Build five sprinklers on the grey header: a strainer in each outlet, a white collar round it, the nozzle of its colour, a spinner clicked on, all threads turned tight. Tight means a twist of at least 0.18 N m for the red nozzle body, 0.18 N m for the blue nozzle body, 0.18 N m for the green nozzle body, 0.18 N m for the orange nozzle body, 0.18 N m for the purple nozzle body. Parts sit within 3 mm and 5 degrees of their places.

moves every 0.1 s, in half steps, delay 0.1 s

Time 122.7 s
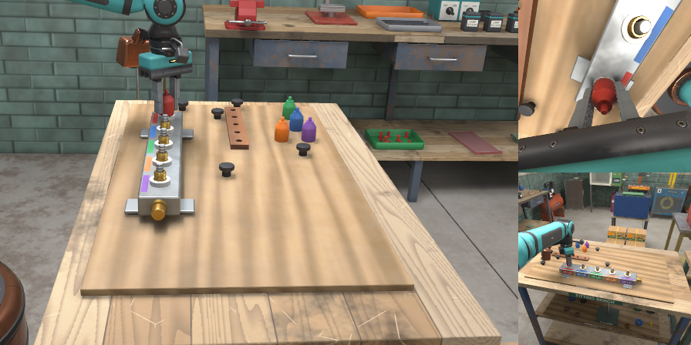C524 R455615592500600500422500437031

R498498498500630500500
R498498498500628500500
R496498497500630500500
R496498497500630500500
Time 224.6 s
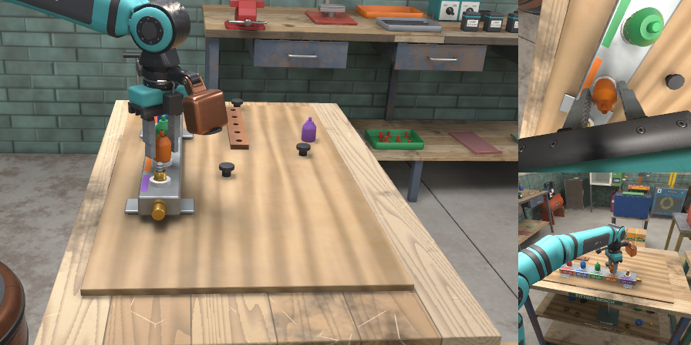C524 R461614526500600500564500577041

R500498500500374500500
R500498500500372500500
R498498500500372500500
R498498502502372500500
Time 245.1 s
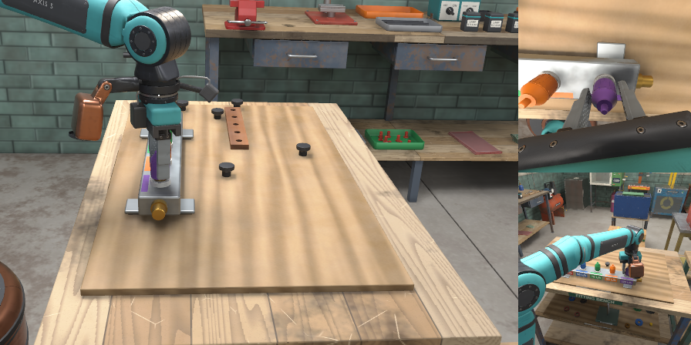C524 R463614504500600500537500407041

R498498502500454500500
R498496502500412500500
R498498502500382500500
R498498502500372500500
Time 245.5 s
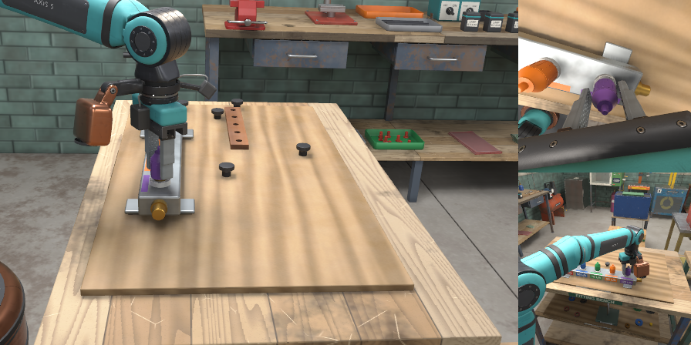C524 R463614504500600500572500431041

R498496502500370500500
R498496502500368498500
R498496502500368498500
R498498502500368498500
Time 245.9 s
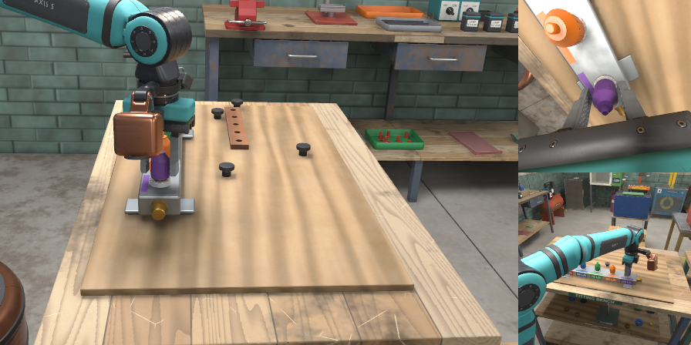C524 R463614504500600500600500494041

R500496502500370500500
R500498502500370500500
R498496502500370498500
R498496502500370498500
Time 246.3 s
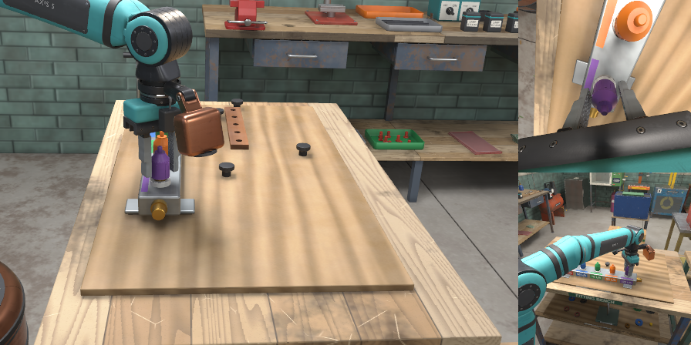C524 R463614504499600500566500575041

R498496502500370498500
R498498502500368500500
R498498502500368500500
R498496502500368500500
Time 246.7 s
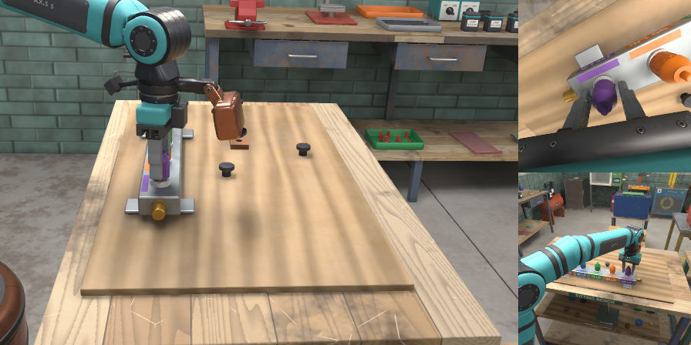C524 R463614504500600500502500600041

R498496502500370500500
R498496502500370500500
R498498502502370500500
R498498502502370500500
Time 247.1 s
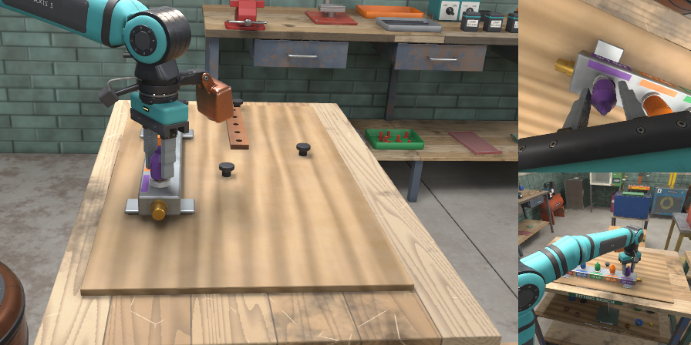C524 R463613504500600499429500571041

R498498502500370500500
R500496502500368500500
R500496502500368500500
R500496502500368500500
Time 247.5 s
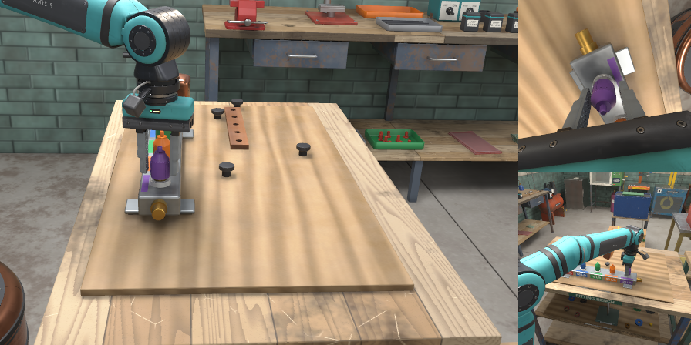C524 R463613504500600500400500498041

R498498502500370500500
R498496502500378500500
R498496502500414502500
hold
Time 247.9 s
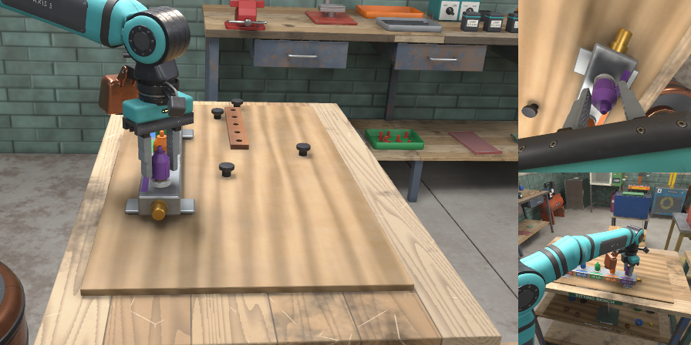C524 R463613504500600500430501429041

hold
R498498502500498500485
hold
hold
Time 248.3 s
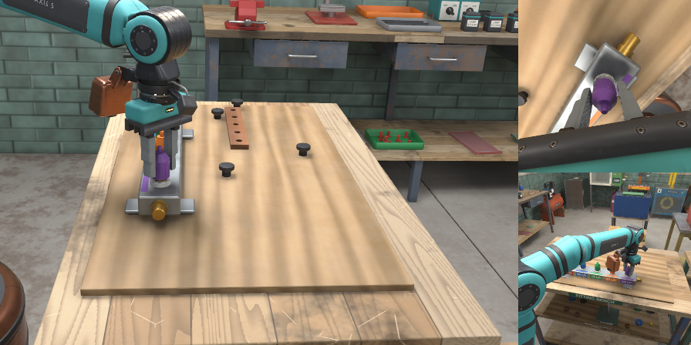C524 R463613504500600500439500421031

hold
R498498502500508500500
R498498502500548500500
R498498502500592500500
R498498502500622500500
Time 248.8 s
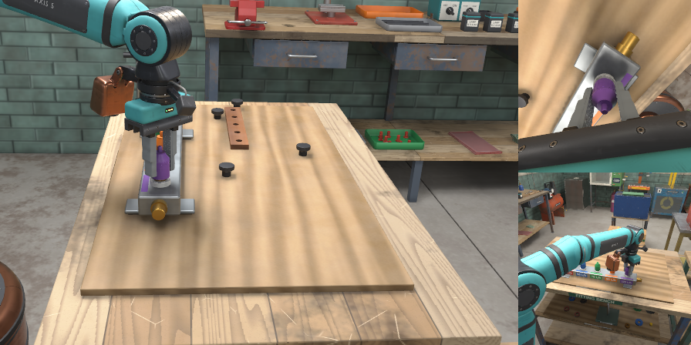C524 R463613504500600500432500426031

R498498502498632500500
R498498502498636500500
R498498502498638500500
R496498501500636500500
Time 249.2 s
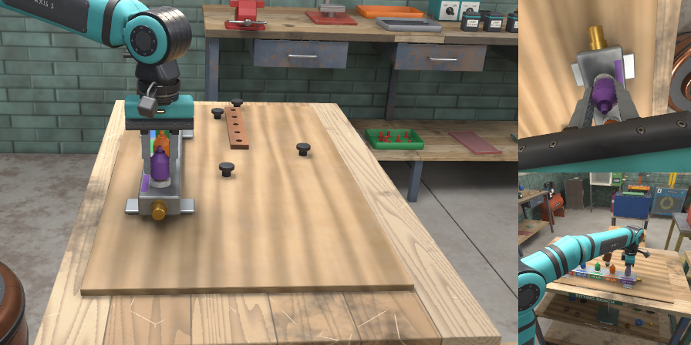C524 R463613504500600500400500495031

R496498501500636500500
R496498501498636500500
R496498501498636500500
R496498501500636500500
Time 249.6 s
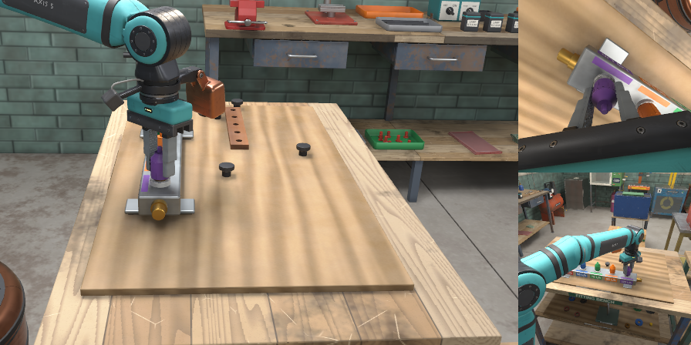C524 R464613504500600500437500578031

R496498501500636502500
R496498501500636502500
R496498501500636502500
R495498503500636502500
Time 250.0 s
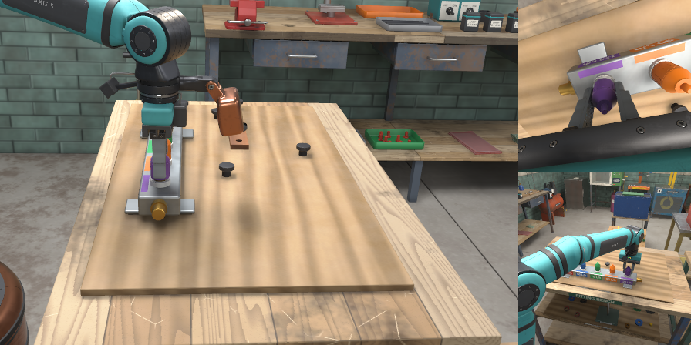C524 R464614504501600500515500599031

R495498503500636502500
R495498503500636502500
R495498503500636502500
R495498503500636500500
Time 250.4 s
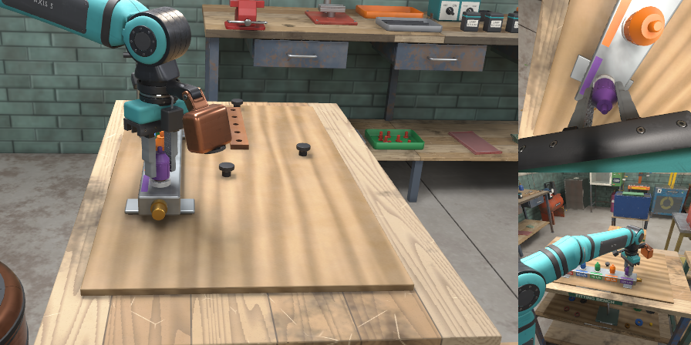C524 R464614504500600500577500563031

R495498503500636500500
R495498503502636500500
R495498503502636500500
R497498504502636500500
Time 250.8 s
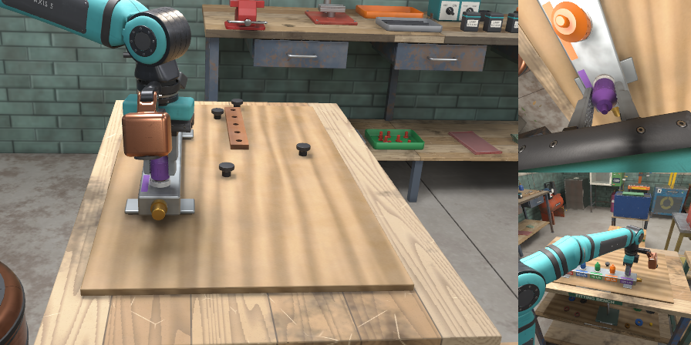C524 R463614504500600500599500485031

R497498504502636500500
R497498504500636500500
R497498504500628500500
R497498504500590500500
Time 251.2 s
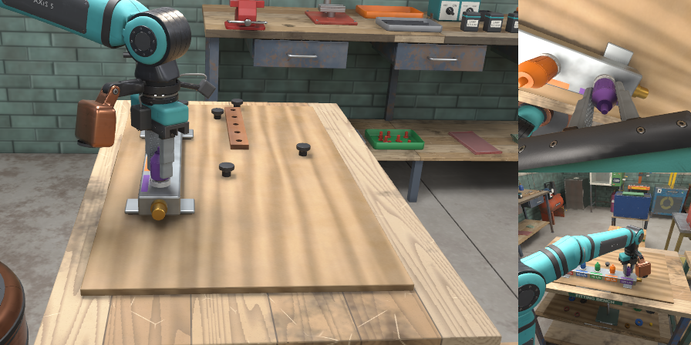C524 R463614504500600500555500416031

hold
hold
R498498502500502500500
hold
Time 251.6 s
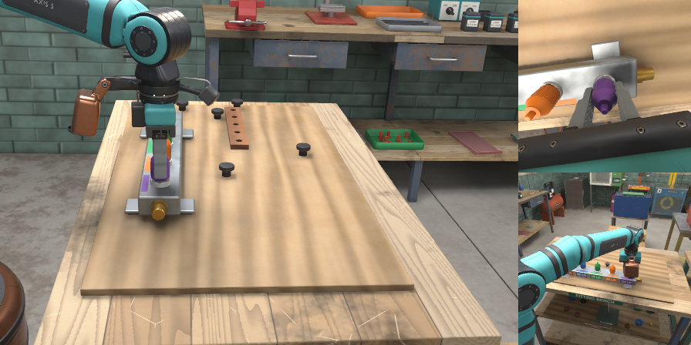C524 R463614504500600500518500402031

hold
R498498502500500500510
hold
hold
hold
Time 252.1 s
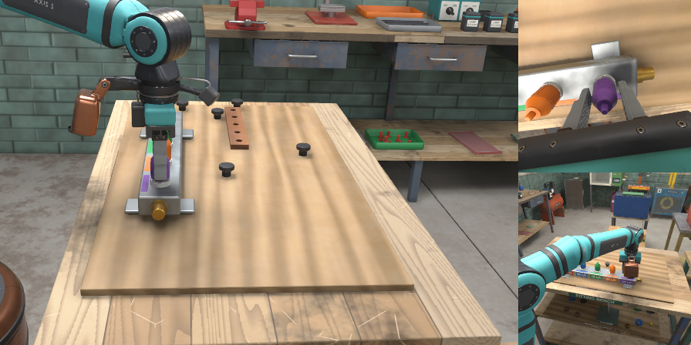C524 R463614504500600500518500402041

R498496502500492500500
R498496502500456500500
R498496502500416500500
R498496502500386498500
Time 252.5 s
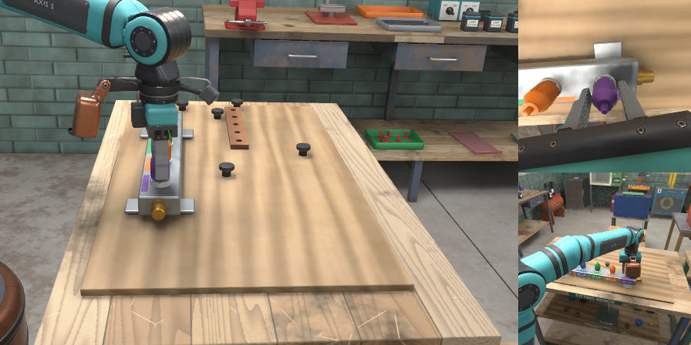C524 R463614504499600500532500405041

R500498502500376498500
R497498504500374500500
R497498504500374500500
R497496504500374500500
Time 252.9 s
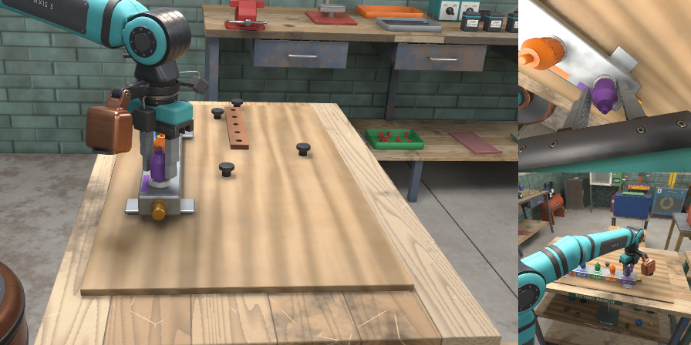C524 R463614504500600500592501461041

R498496502500374498500
R498496502500374498500
R498498502500374498500
R498498502498374500500
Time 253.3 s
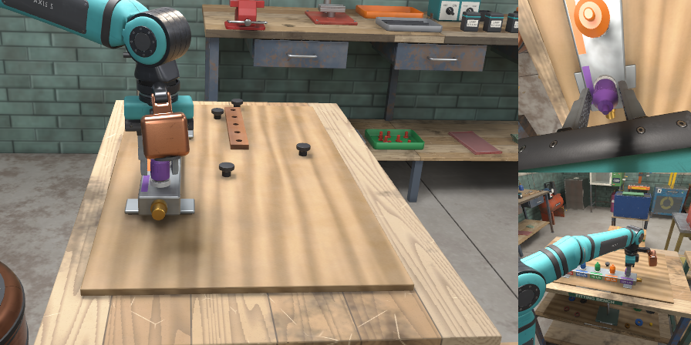C524 R463614504500600500596500528041

R500498502498374500500
R500496502500374500500
R498496502500374500500
R498496500502374498500
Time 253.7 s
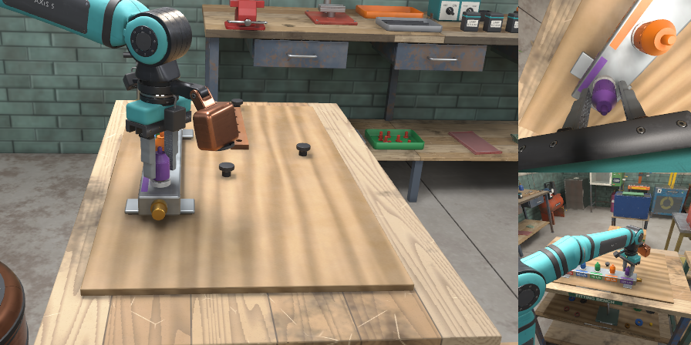C524 R463614504499600500549501587041

R498498502500374498500
R498498502500374500500
R498498502500374500500
R498496502500374500500
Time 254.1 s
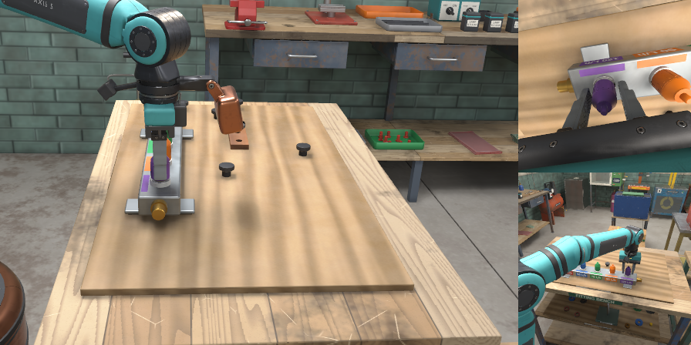C524 R463614504500600500474500597041

R498496502502374500500
R498496502500374500500
R498498502500374500500
R498498502500374500500
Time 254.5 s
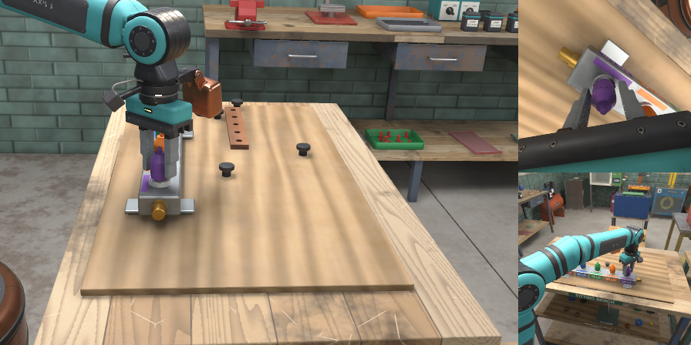C524 R463614504500600500409500542041

R498498502500374500500
R500496502500374500500
R500496502500374500500
R500496502500374502500
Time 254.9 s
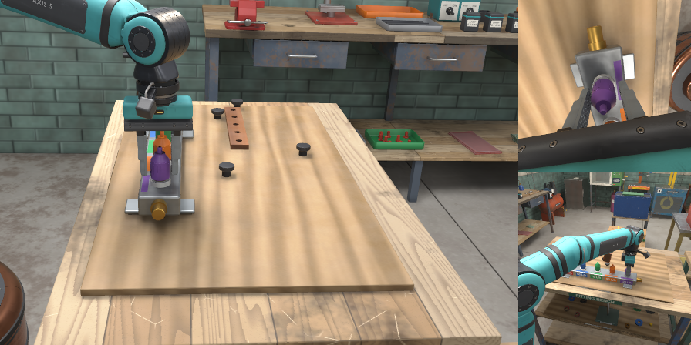C524 R463614504501600500403501475041

R498498502500380502500
R498498502500416500500
R498498502500458500500
hold
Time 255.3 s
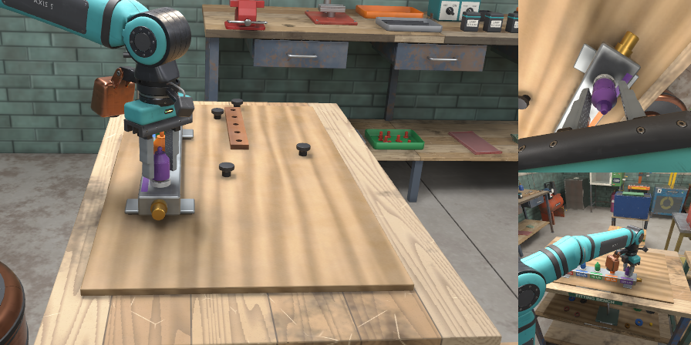C524 R463614504500600500438500421041

R498498502500500500484
hold
R498496502
R498496502
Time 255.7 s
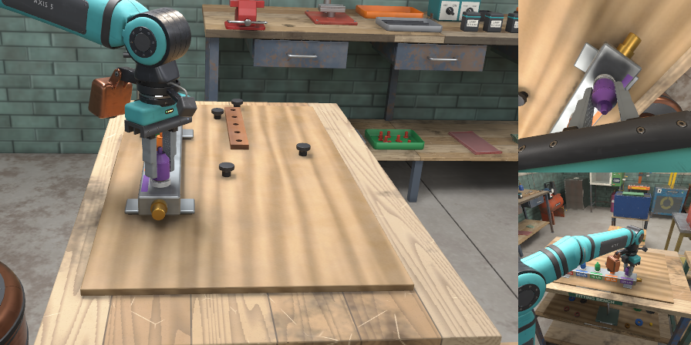C524 R463614504500600501438500421030

R498496502498508500500
R498496502498546500500
R498496502500588500500
R498496502500620500500
R498496502500630500500
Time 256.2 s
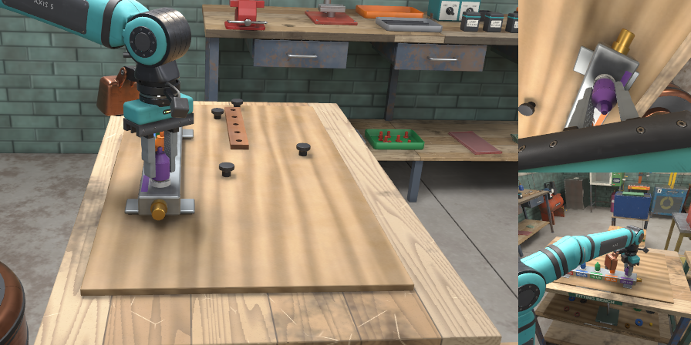C524 R463614504500600500416500445030

R498496502500634500500
R498496502500634500500
R496496501500634500500
R496496501500634500500
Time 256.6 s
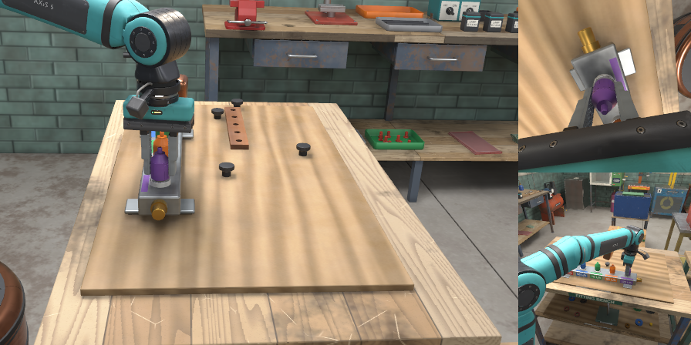C524 R463614504500600500401500514030

R496496501500634500500
R496496501500634500500
R496496501500634500500
R496496501500634500500
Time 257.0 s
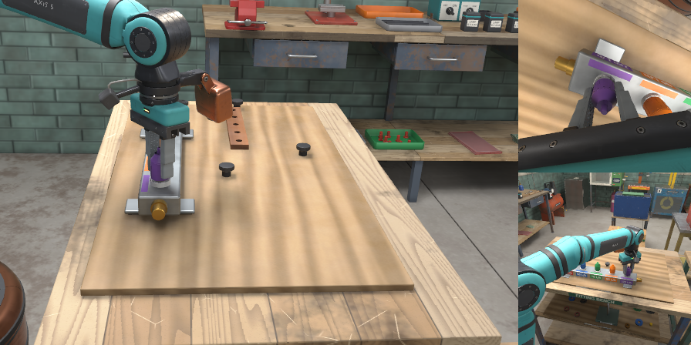C524 R464614504500600500443500582030

R496496501500634500500
R496496501500634500500
R495496503500634500500
R495496503500634500500
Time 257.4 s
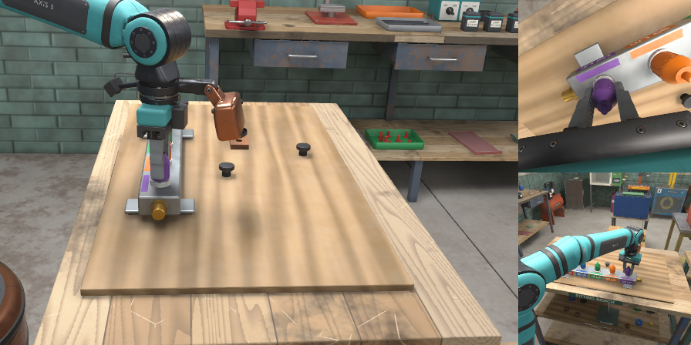C524 R464614504500600500521500598030

R495496503500634500500
R495496503500634500500
R495496503500634500500
R495496503500634500500
